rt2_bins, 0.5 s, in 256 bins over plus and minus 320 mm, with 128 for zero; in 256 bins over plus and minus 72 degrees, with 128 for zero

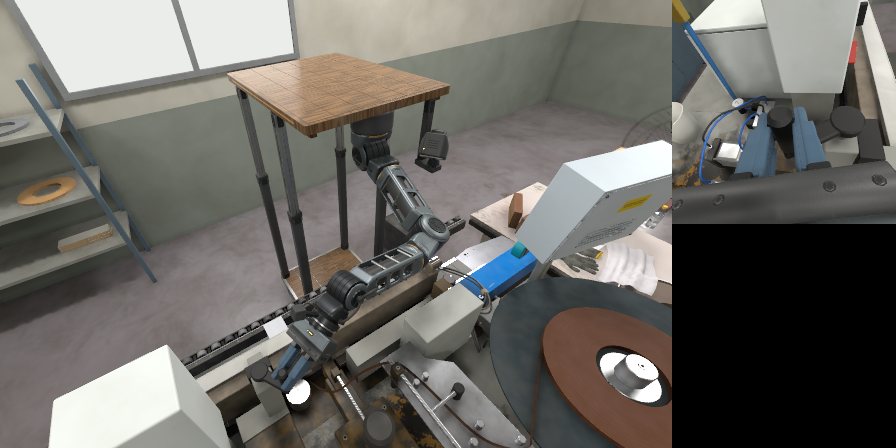R 824 -611 341, 22 -86 -46, -97 -25 0, 22. Camera 1133 -637 985, -67 38 -64, 53 85 -5

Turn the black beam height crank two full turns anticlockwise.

0 97 136 129 128 128 128 210
